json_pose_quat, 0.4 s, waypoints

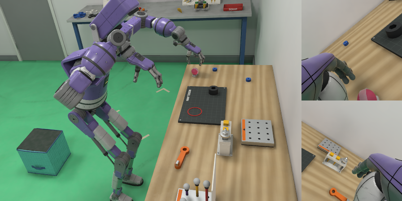R 423 -258 352, 0 0 -100, 100 0 0, 96, tips 15 -12 123, 21 106 124, 4 106 125, -13 107 122. L 458 430 94, 0 0 -100, -100 0 0, 59, tips 15 -10 124, 24 -83 126, 6 -84 125, -10 -40 66. Base. Camera 888 -1246 970, -35 76 -55, 93 35 -12
{"right": {"position": [0.423, -0.258, 0.352], "rotation": [0.001, 0.708, 0.707, 0.000], "gripper": 0.096, "thumb": [0.015, -0.012, 0.123], "index": [0.021, 0.106, 0.124], "middle": [0.004, 0.106, 0.125], "ring": [-0.013, 0.107, 0.122]}, "left": {"position": [0.458, 0.430, 0.094], "rotation": [0.002, -0.706, 0.708, 0.000], "gripper": 0.059, "thumb": [0.015, -0.010, 0.124], "index": [0.024, -0.083, 0.126], "middle": [0.006, -0.084, 0.125], "ring": [-0.010, -0.040, 0.066]}, "base": [0.000, 0.000, 0.000]}

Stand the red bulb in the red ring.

{"right": {"position": [0.423, -0.257, 0.351]}, "left": {"position": [0.457, 0.424, 0.067], "rotation": [0.000, -0.707, 0.707, -0.002], "thumb": [0.015, -0.009, 0.124], "middle": [0.006, -0.083, 0.125], "ring": [-0.010, -0.041, 0.066]}}
